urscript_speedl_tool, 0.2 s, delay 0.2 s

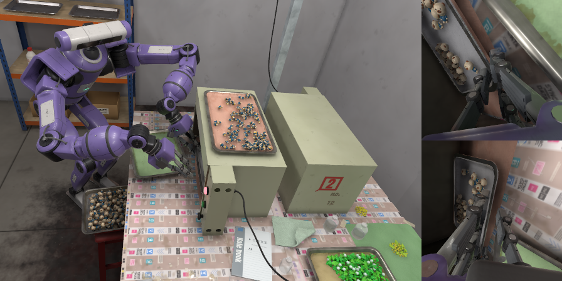R 13 851 875, 73 68 8, -68 73 -7, 20. L 59 916 1109, 65 72 -22, -68 69 25, 9. Camera 941, 8 61 79, 99 -13 0

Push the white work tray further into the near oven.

speedl(in_tool([0.001, 0.003, 0.000, 0.00, 0.00, 0.00]), a=5) # right
rq_move(215) # right
speedl(in_tool([-0.001, 0.000, 0.001, 0.00, 0.00, 0.00]), a=5) # left
rq_move(216) # left
